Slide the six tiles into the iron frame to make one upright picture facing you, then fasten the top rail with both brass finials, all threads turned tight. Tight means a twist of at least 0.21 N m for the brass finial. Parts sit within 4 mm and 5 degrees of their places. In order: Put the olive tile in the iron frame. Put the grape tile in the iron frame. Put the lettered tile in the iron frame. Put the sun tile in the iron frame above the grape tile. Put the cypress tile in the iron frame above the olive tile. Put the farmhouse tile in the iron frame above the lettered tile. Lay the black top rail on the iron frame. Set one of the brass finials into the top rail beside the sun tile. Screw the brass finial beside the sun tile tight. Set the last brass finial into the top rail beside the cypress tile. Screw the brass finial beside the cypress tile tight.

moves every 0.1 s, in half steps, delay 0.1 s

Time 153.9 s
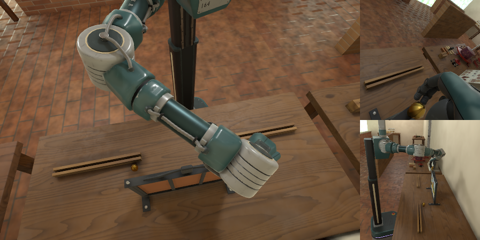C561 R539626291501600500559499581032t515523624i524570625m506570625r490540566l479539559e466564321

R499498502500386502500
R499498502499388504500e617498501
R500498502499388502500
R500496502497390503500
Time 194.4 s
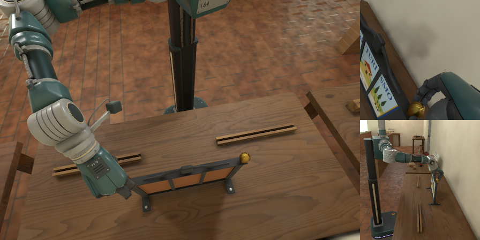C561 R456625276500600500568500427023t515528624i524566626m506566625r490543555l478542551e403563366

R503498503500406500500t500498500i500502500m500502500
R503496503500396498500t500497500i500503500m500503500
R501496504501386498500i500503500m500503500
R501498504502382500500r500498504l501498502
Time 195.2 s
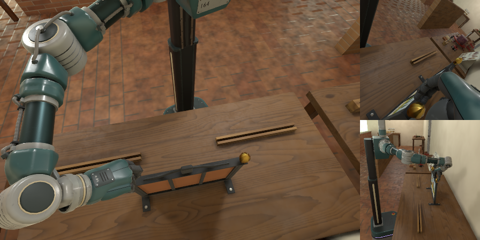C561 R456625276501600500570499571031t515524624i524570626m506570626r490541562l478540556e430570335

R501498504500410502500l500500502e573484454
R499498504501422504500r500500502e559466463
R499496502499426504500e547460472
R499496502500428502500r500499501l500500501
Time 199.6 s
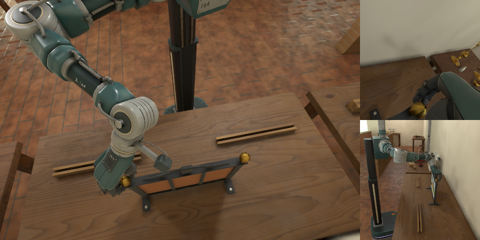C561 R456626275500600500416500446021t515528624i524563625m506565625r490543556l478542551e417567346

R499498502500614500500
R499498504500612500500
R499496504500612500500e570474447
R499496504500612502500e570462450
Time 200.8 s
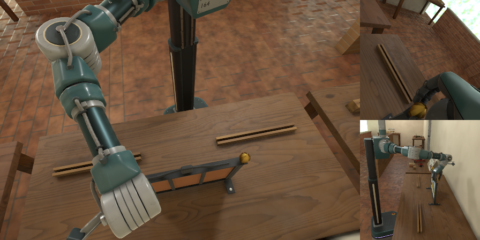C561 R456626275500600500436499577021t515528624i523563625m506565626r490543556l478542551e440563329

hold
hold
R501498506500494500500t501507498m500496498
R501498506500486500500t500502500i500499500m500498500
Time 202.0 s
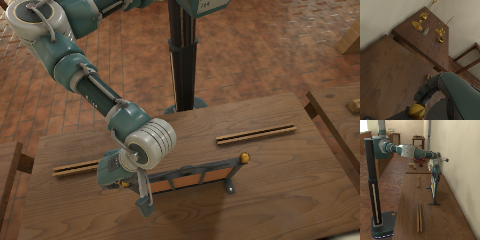C561 R456626275500600500405500469033t515523625i524569626m506571626r490543556l478542551e423559341

R503500503500388500500t500501500i500501500m500499500r500498506l501498505
R503498503500388498500m500499500r500499504l501499504
R501498504500388498500r500497504l501499506
R501498504500390498500r500498503
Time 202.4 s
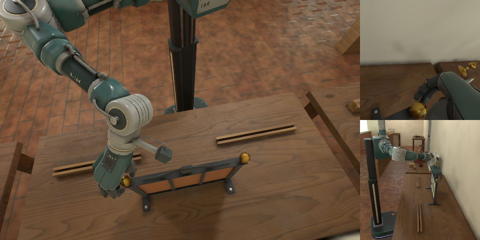C561 R456626275500600501447500415032t515523625i524570626m506570626r490541561l479540555e412562352

R501500504500398498500r500499503l500499504
R500498502500406498500l500500502
R499498502500412498500r500501501l500500501
R499498502500416498500r500501501e492510518
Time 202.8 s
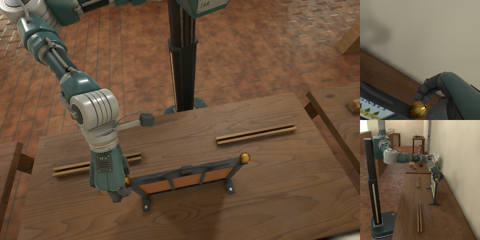C561 R456626276499600500514500401032t515524625i524570626m506570626r490539564l479539559e404565365

R499500502501420498500r500501501
R500498502501420498500r500501501
R500496502501420498500
R501498504500418498500
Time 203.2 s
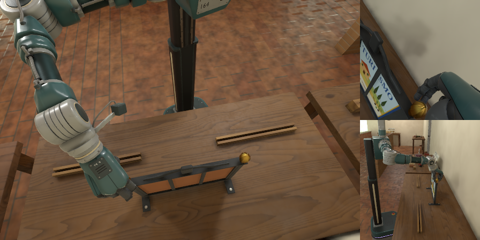C561 R456626276500600501570501429032t515524625i524570626m506570626r490540566l479539560e404566365

R501498504500414498500
R501498504500406498500e543480437
R500496502500398500500
R502496501500392500500
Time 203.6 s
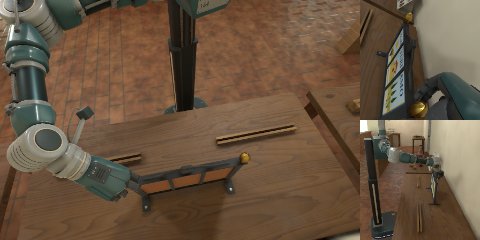C561 R456626276500600500599500485032t515524625i524570626m506570626r490541566l479539560e411562353

R501498504502390500500
R501498504502388500500
R501498506500386500500
R501498506500386502500
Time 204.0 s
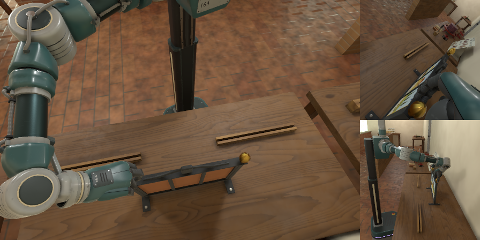C561 R456626275501600500581499558032t515524625i524570626m506570626r490541566l479539560e427563337

R499498506500386502500
R499498504503388503500
R499498504503398503500
R501498504501412504500
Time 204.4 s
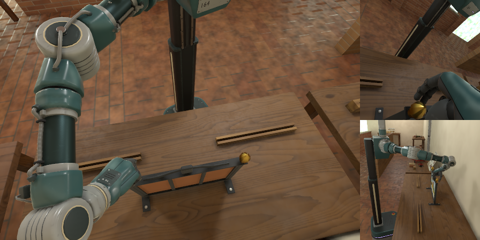C561 R456626275501600500527499596032t515524625i524570626m506570626r490541566l479539560e439564330

R499498504500440502500
R499498504500472502500
hold
hold
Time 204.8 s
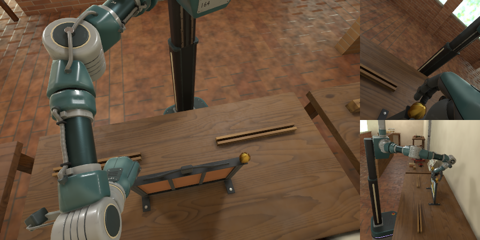C561 R456626276500600501492499600032t515524625i524570626m506570626r490541566l479539560e444563328

R501498504498500500500
Re515474494
hold
hold
hold
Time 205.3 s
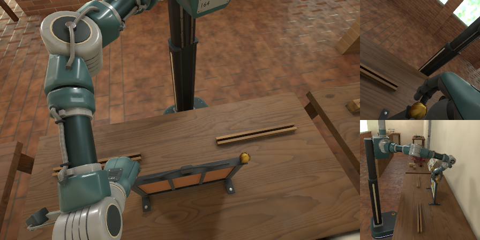C561 R456626275500600500492500600032t515524625i524570626m506570626r490541566l479539560e445559327

hold
hold
R499498506
R500498508e505496497
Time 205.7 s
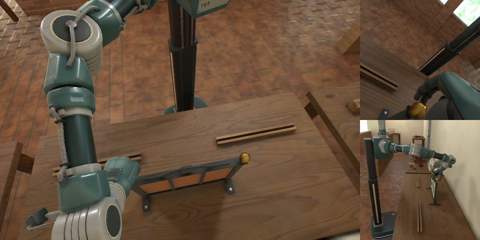C561 R455626275500600500492500600032t515524625i524570626m506570626r490541566l479539560e445559327

R499498506
hold
hold
Rt500501500i500499500m500499500
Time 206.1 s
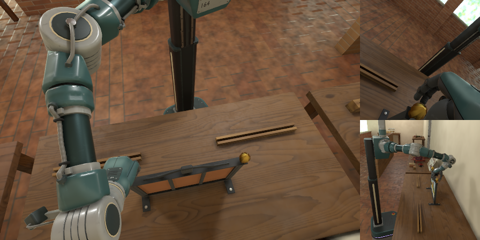C561 R455626276500600500492500600032t515524625i524570626m506570626r490541566l479539560e445558327

R503498503500502500500t500506500i500495500m500494500
R503500503500504500500i500495500
R503500503500504500500t499506500i500494500m500494500
R501498504500504500500t499500500i500494500m500499500
R501498506500508500500i500494500
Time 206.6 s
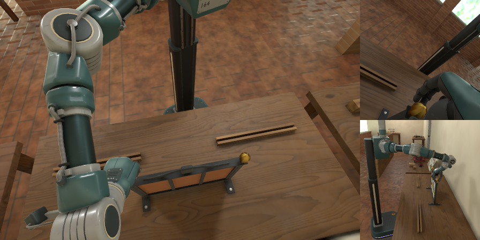C561 R455626276500600500495500600023t515527625i524564626m506566626r490541566l479539560e445559327

R501500506500518500500t500506498i500498499m500496498
R503500503500542500500t501512497i499498499m500494498r500500499l500500498
R503500503498566500500t501515497i499497499m500493498r500500497l501500497
R501498506498588500500t501513497i499496498
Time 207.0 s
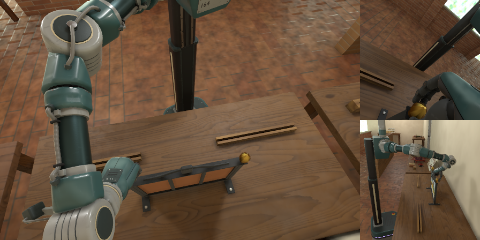C561 R456626276500600501515499599021t515528624i524563626m507565626r490541565l479539558e443560328

R501498506498602500500t501512497i499494498r500500497l501501497e445504529
R501500506500610500500m499493497r500500497
R501500506498612500500t502514496i499494498m499492497l500500498
R501500506498612500500t502516496i499493498r499500497l500500498
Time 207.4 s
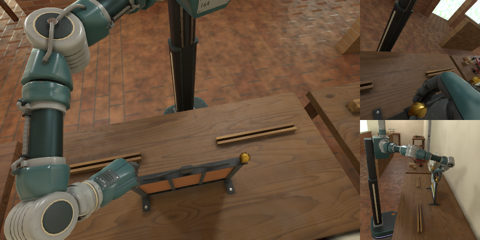C561 R456626276500600501576500565021t515528625i524563625m506565625r491541561l479540555e428561336

R501498504498612499500m500492497l500500498e412502578
R503500503498612499500r500501497l500501498
R503500503498610500500l500501498
R503500503498606500500
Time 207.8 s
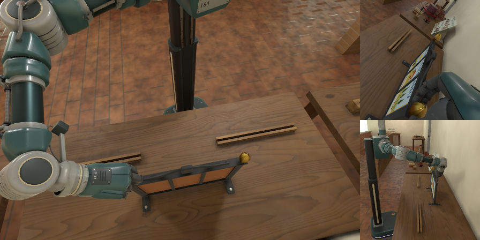C561 R456626276500600501600500503020t515529625i524563625m506565625r490541558l479540553e415561349

R502500501498600500500r500501499l500501499
R500500502498592500500
R500500502498586500500
R500500502498582500500i498493498r499501499
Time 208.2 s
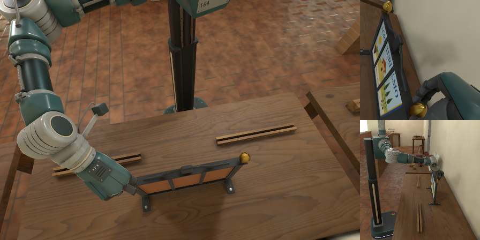C561 R456626276500600501574501433020t515529625i524563625m507565625r490542557l478542551e404565365

R500500502498580500500
R500498502500580500500
R500498502498582500500
R500498502498588500500
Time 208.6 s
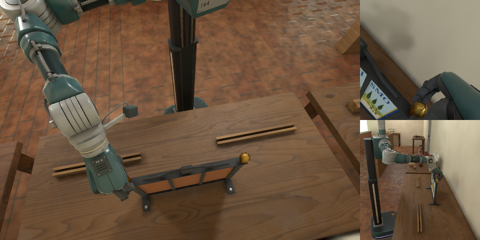C561 R456626276500600501527501404020t515529625i524563625m507565625r490543556l478542551e403565366

R500498502498594500500
R500498500498602500500
R500498500498608500500
R498498500498610500500
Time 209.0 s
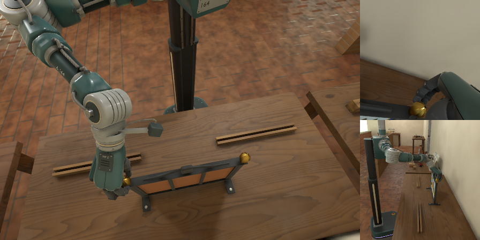C561 R456626276500600500471500404020t516529625i524563625m507565625r490543556l478542551e407564360

R498498500500612500500
R499498502500612500500
R499496502500612502500
R499496502500612502500
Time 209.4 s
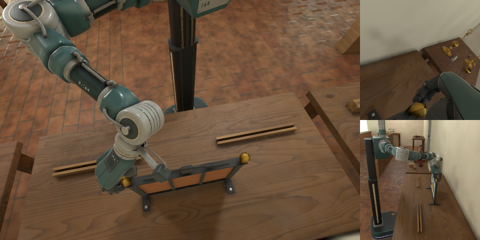C561 R456626275500600499408500460021t515528625i524563625m506565625r490543556l478542551e422563342

R499496504500612500500
R499496504500612500500
R499496504500612500500
R499496506500600500500
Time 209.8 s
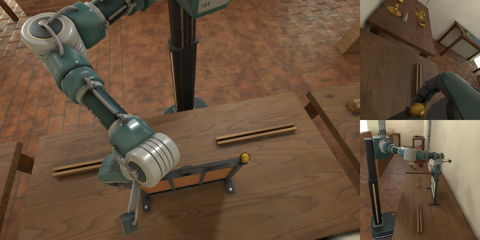C561 R456626275500600499404500526021t515528625i524563625m506565625r490543556l478542551e432565334

R499496506500584500500
R499496506500552498500
R501496504500524498500
hold
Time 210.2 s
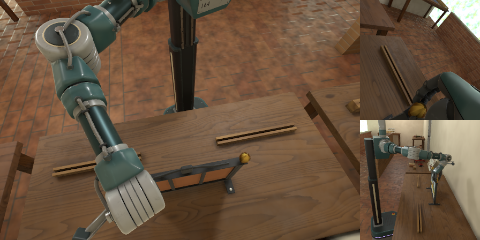C561 R456626275499600500433499575021t515528625i524563625m506565626r490543556l478542551e439564330

R501496504
hold
R501496506500498500500t502510498i499496499m500495499
R501496506500494500500t500502500i500499500m500499500
R501496504500480500500t500499500i500501500m500501500
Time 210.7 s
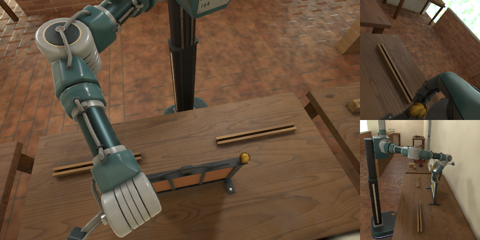C561 R456626275500600500435500576021t516528625i524563625m507565626r490543556l478542551e439564330

R501498504500454500500t499499500i500502500m500502500
R501498504500426500500t499499500i500502500m500502500
R503498503500404500500t499498500i500503500m500503500
R501498504500394500500t500496499i500505500m500504499r500499502l500499502
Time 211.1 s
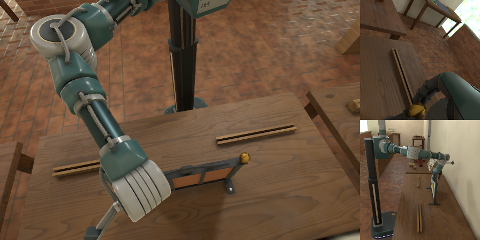C561 R455626275500600500412500547026t515525626i524565626m506567626r490543556l478542551e434562333

R502498501500390500500t500497499r500499504l501498503
R502500501502388500500t500499499r501497505l501498506
R503500503502388500500t500501500r500499506l500500504
R503498503500388500500l500500503
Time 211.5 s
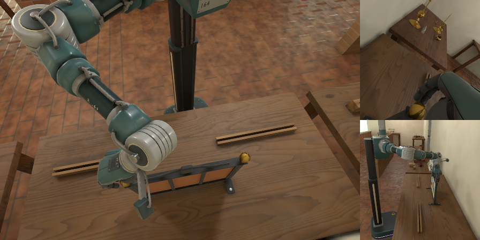C561 R456626275500600500404500472033t515522624i524570626m507570625r490540561l479540556e421562342

R503498503500388498500t500501500r500501503l500500502
R503498503500388498500r500500502
R501498504500388498500r500500502
R501498504500392498500l500499501
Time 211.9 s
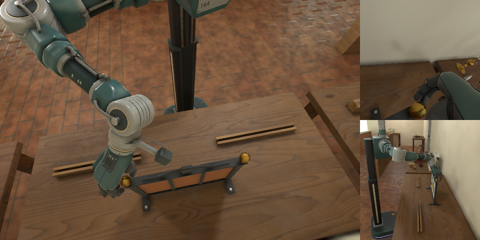C561 R456626275500600501444500417032t515523625i524570626m507570625r490541565l478540558e411563354

R501498504500400498500
R500500502500408498500
R499500502500414498500
R499500502500418498500l501500500
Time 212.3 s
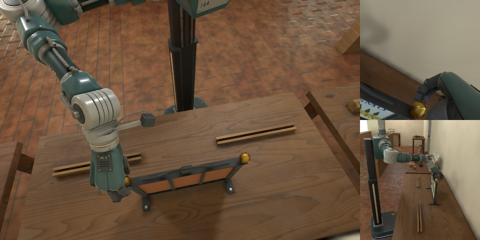C561 R456626276499600501512501401032t515523625i524570626m507570625r490540566l478539559e403564365

R499498502501420498500
R500496502501420498500
R500498502501420498500
R501498504500418498500
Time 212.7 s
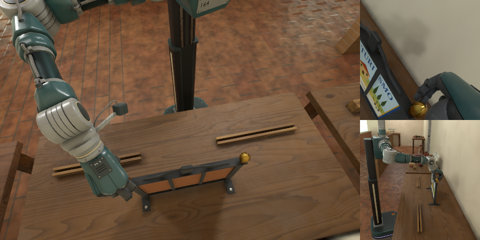C561 R456626276500600501568501427032t515523625i524570626m507570625r490540566l479539559e404564364

R501498504500412498500e531496449
R503496503500404498500
R503498503500396498500
R501498504500390500500
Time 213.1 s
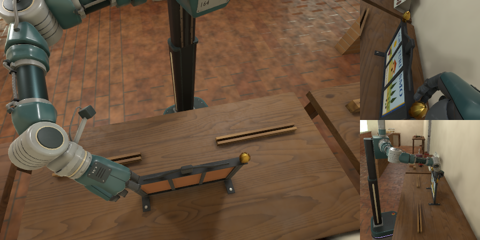C561 R456626276500600500596500472032t515523625i524570626m507570625r490540566l479539559e409563356

R501498504500388500500
R501496504502388501500
R501498504502386501500e605488416
R499498504500386502500
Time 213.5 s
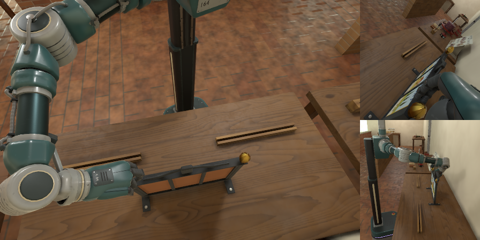C561 R456626276501600500589499546032t515523625i524570626m507570625r490540566l479539559e424565340

R499494502500386502500
R499498504501390504500
R499498504501402504500
R499498504501418504500
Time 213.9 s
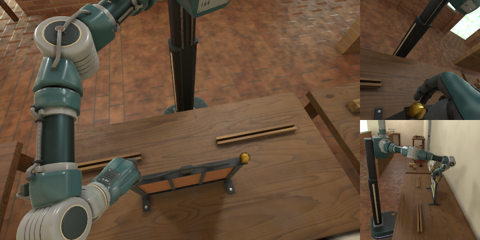C561 R456626276501600500530500595032t515523625i524570626m507570625r490540566l479539559e440563329

R499498504500450502500
R501498504500480502500
R499498504
Re520476491
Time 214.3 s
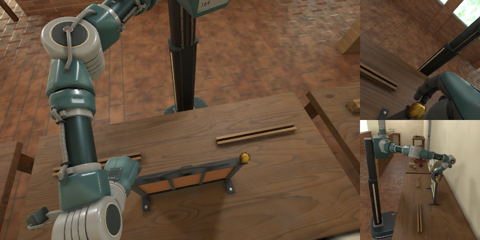C561 R456626276501600500492500600032t515523625i524570626m507570625r490540566l479539559e443563328

hold
hold
hold
R501500504500502500500t500505500i500494500m500495500
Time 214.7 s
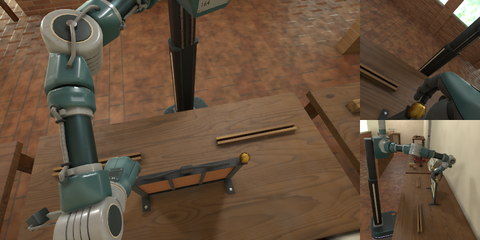C561 R456626276500600501492499600032t515523625i524570626m507570625r490540566l479539559e445559327

R501500504500504500500
Rt500505500i500494500
R501500506500504500500t500500499i500494500m500495500
R501500506500508500500t500502500i500498500m500499500
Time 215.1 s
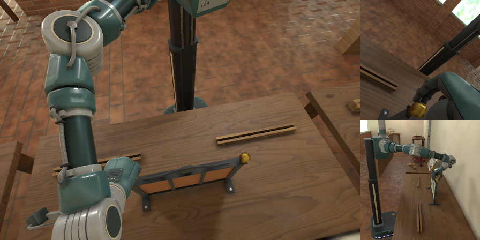C561 R456626275500600501494499600023t515527625i524564626m507566625r490540566l479539559e445559327

R501500506498518500500t500508498i499497499m500498499r500500499
R501498504498542500500t501515497i499496498m500497498r500500497l500500498e499504502
R501498506498566500500t502517496i499494498m499495498l501500497
R501498506500590500500t502515496i499494498r500500497
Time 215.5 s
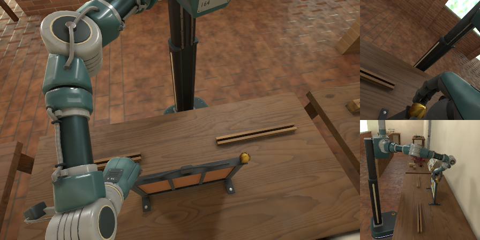C561 R456627276500600500514500599021t514528624i524563626m507565625r490540564l479539558e443560328

R502500508500602498500t502515496i499492498m500493498r500500497l501501497
R501500506498610499500r500500497e428500542
R503498505498610500500r500500497l500500498
R503500505498612500500r500500497l500500498
